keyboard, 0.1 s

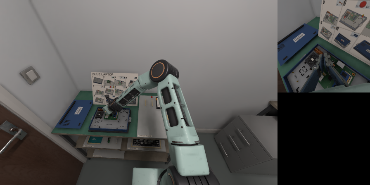R -280 688 530, -53 72 45, 64 0 77, 3. Base. Head 2 43. Camera 754, 0 68 73, 100 0 0

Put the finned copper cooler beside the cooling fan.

> f3 x3
